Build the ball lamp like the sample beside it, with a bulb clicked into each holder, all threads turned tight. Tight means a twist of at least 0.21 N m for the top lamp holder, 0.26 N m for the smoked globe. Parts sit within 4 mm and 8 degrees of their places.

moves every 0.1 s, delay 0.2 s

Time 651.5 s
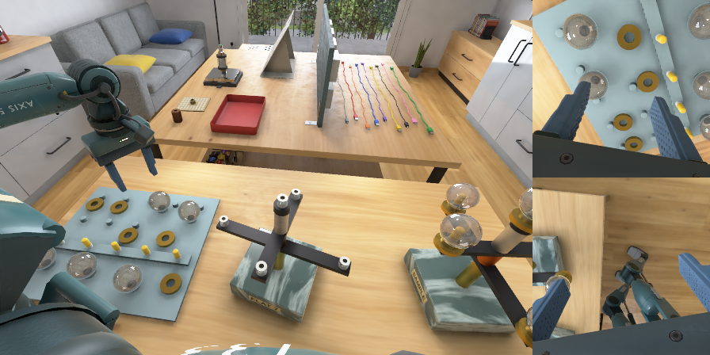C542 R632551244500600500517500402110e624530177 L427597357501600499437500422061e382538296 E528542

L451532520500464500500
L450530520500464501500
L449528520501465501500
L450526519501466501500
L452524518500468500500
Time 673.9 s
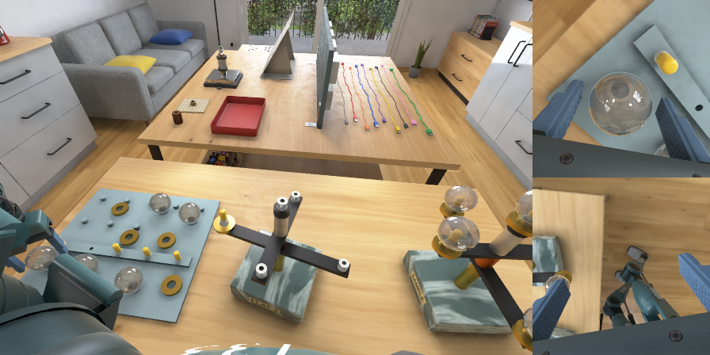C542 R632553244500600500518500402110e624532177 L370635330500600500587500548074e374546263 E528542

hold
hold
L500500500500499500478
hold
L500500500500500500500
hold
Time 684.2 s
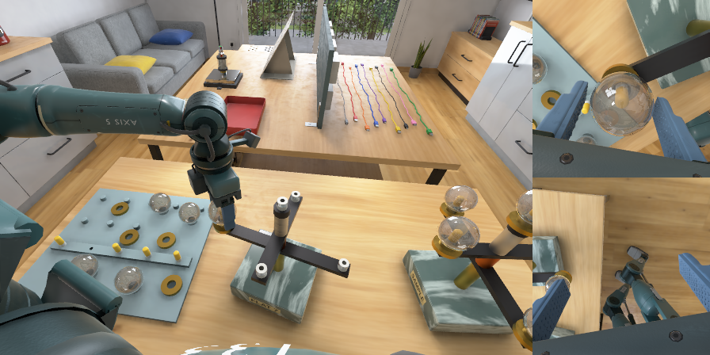C542 R632553244500600500517500402110e624531177 L477601337500600500558500418066e404538322 E528542

L500500500500447501500
L500500500500447501500
L500500500500446501500
L500500500500446500500
L500500500501447500500e501498499
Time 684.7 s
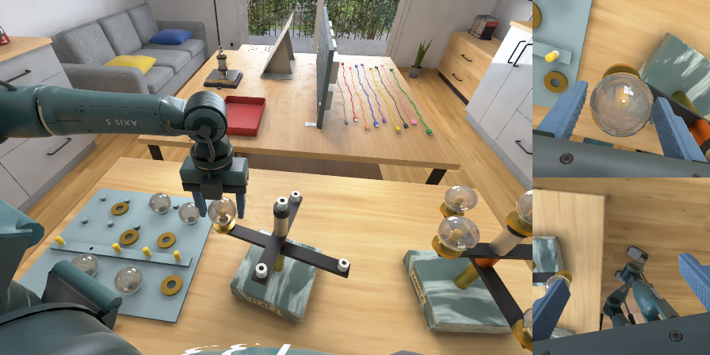C542 R632553244500600500517500402110e623531177 L477601337500600500600500505066e404538322 E528542

L500500500500447501500
L501500500500450501500
L500500500500469500500
L500500500500489500500
hold
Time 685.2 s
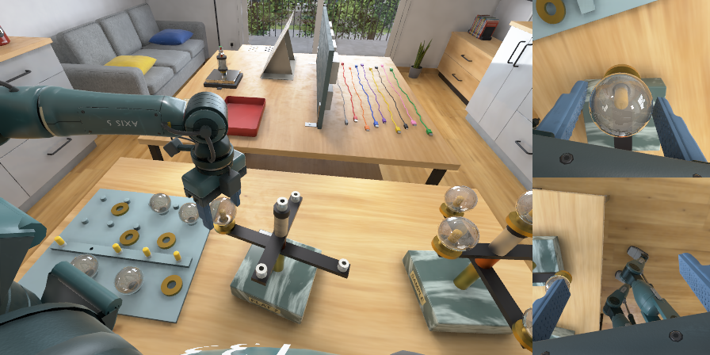C542 R632553244500600500517500402110e623531177 L478601337499600500555500583066e404538322 E528542

hold
L500500500500507500488
L500500500500516500500
L500500500500532499500
L500500500500546499500
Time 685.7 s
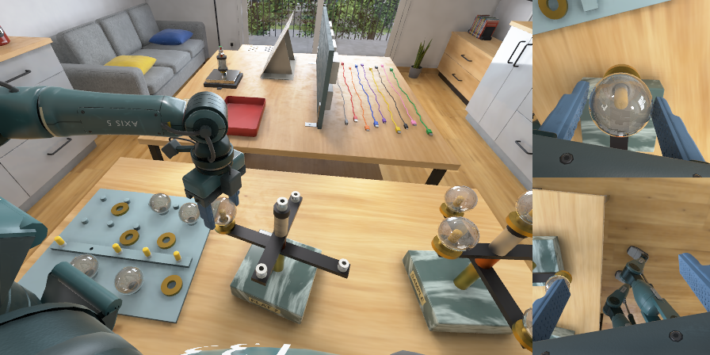C542 R632553244500600500517500402110e624531177 L478601337500600500558500582059e404538322 E528542

Re500500500 L500500500500552500496e500497500
L500500500500554500500
L500500500500554499500
L500500500500554499500
L500500500500554499500
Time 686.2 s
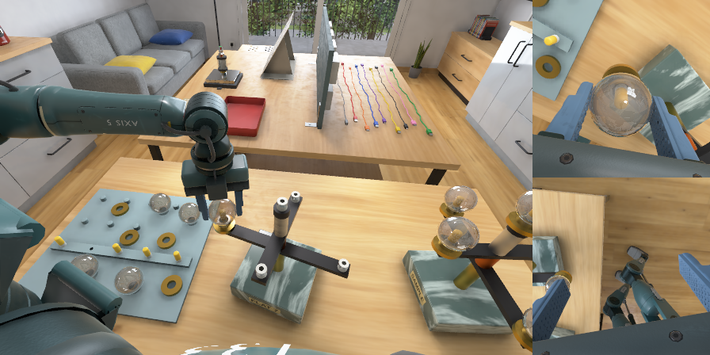C542 R632553244500600500517500402110e623531177 L478601337500600500600500508056e404538322 E528542

Re500501500 L499500500500554499500e499497499
L499500500500553499500
L499500500500553499500
L499500500499554499500
L499500500499554499500
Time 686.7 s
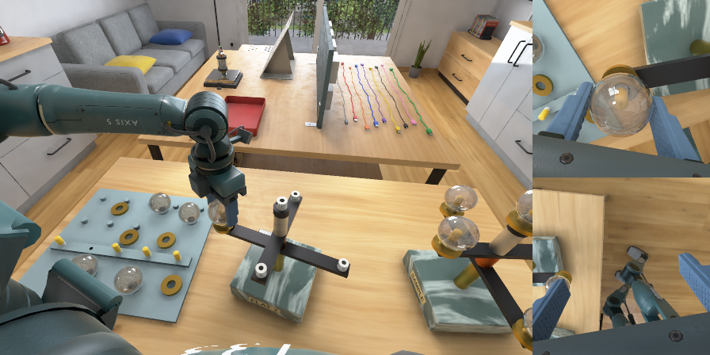C542 R632553244500600500517500402110e623531177 L477601337499600501561501421056e404537322 E528542

L499500500499554499500e500499499
L499500500499554500500
L499500500499553500500
L499500500499553500500
L499500500499554500500e501498500
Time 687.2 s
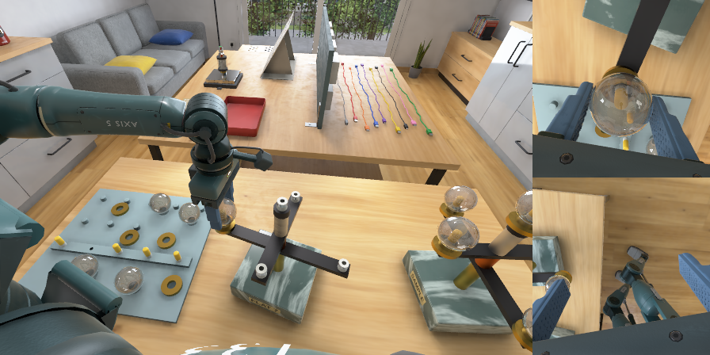C542 R632553244500600500517500402110e623531177 L478601337500600501465501406056e404538322 E528542

L499500500499554500500
L499500500499554500500
L499500500500551500500
L499500500500539500500
L499500500500526500500
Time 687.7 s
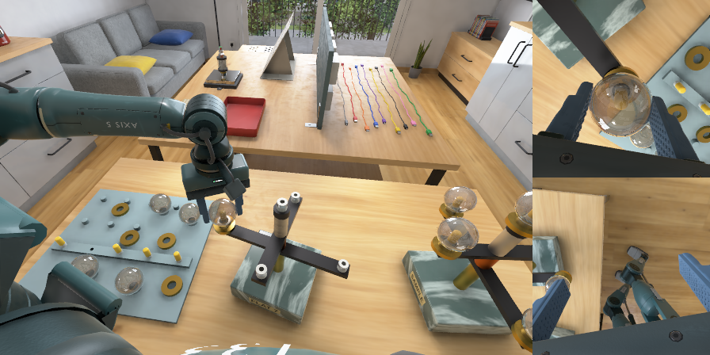C542 R632554244500600500517500402110e623531177 L478602337500600500402500478056e404538322 E528542

Re500500501 L499500500500519500500e501496501
L500500500500518500500
L500500500500518500500
L500500500500520500500
L500500500500532500500
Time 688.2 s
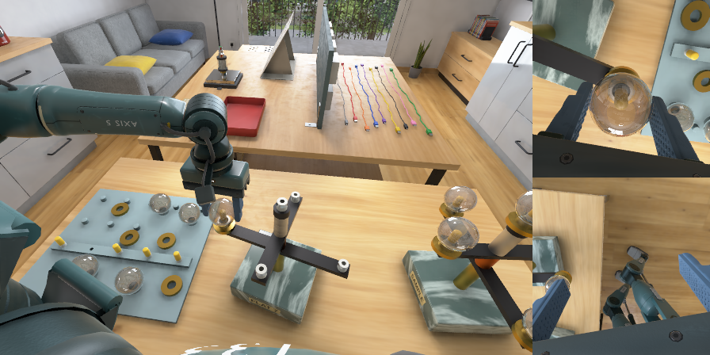C542 R632554244500600500517500402110e623531177 L478602337500600500403500524056e404537322 E528542

L500500500500542500500
L500500500500530500500
L500500500500512500500
hold
hold
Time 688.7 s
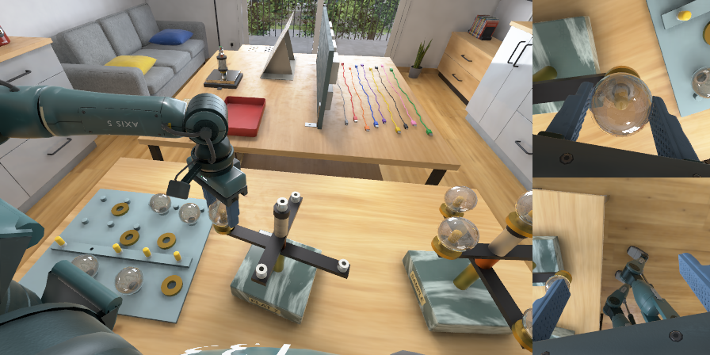C542 R632553244500600500517500402110e624531177 L478602337499600500428500569056e404538322 E528542

L500500500500493500510
L500500500500483500500
L500500500500468500500
L500500500500454500500e500498499
L500500500500448500500
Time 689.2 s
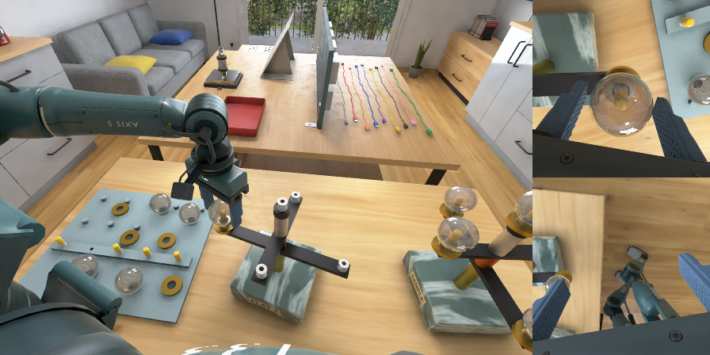C542 R632553244500600500517500402110e624531177 L478602337500600500417500556066e404538322 E528542

L500500500500447500500
L499500500500446501500
L499500500500446501500
Re500500501 L500500500500446500500e500498500
L501500500500446500500
